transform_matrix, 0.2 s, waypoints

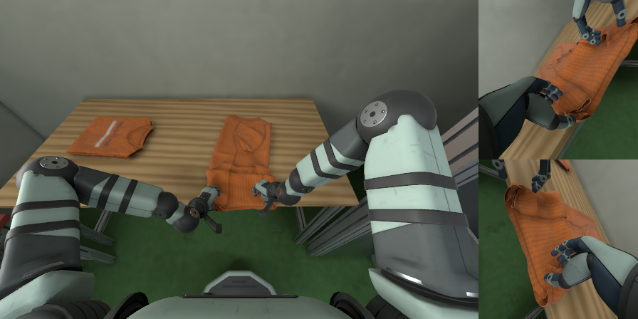R 435 -84 50, -4 -1 -100, 87 50 -4, 33, tips 9 16 104, 22 62 106, 3 62 104, -10 61 102. L 418 92 58, 19 -7 -98, -94 27 -21, 44, tips 13 -11 104, 18 -68 105, 4 -68 105, -11 -68 102. Base. Head 0 52. Camera 130 0 687, 61 0 -79, 0 -100 0
right matrix: -0.498 0.866 -0.039 0.435 0.867 0.498 -0.015 -0.084 0.006 -0.041 -0.999 0.050; gripper: 0.033; thumb: 0.009 0.016 0.104; index: 0.022 0.062 0.106; middle: 0.003 0.062 0.104; ring: -0.010 0.061 0.102
left matrix: -0.275 -0.942 0.193 0.418 -0.961 0.266 -0.070 0.092 0.015 -0.205 -0.979 0.058; gripper: 0.044; thumb: 0.013 -0.011 0.104; index: 0.018 -0.068 0.105; middle: 0.004 -0.068 0.105; ring: -0.011 -0.068 0.102
base: 0.000 0.000 0.000
head: -0.001 0.906

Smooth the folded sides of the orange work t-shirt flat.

right matrix: -0.372 0.927 -0.057 0.435 0.928 0.371 -0.022 -0.091 0.001 -0.061 -0.998 0.051; gripper: 0.034; thumb: 0.011 0.016 0.104; index: 0.021 0.062 0.105; ring: -0.011 0.063 0.102
left middle: 0.004 -0.067 0.105
head: 0.002 0.907
